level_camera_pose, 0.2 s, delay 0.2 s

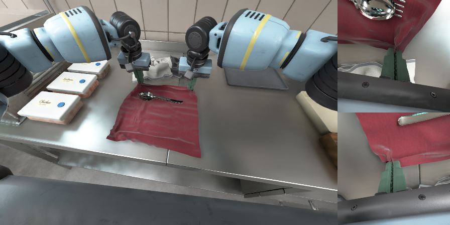R 94 349 408, 1 99 12, -99 -1 15, 2. L -126 347 449, 2 99 11, -99 0 17, 2. Base. Head 6 53. Camera 393, 0 79 61, 100 0 0
R523587352501599512401499515002 L468587362502599511401500517002 B500500500 E500500

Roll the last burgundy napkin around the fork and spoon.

R523583347503596529401499515000 L467582357505596529401500516000 E499500
